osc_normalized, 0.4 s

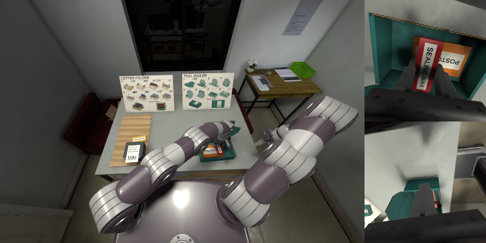R 366 -468 168, 14 29 -95, -99 -3 -15, 0. L 409 -260 77, 1 -3 -100, -7 100 -3, 39. Base. Camera 17 -7 871, 60 -2 -80, -4 -100 0

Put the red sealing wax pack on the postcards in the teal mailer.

[0.000, 0.000, 0.000, 0.000, 0.000, 0.000, 1.00, -0.002, -0.004, -0.222, -0.007, -0.004, 0.000, 0.30, 0.000, 0.000, 0.000]
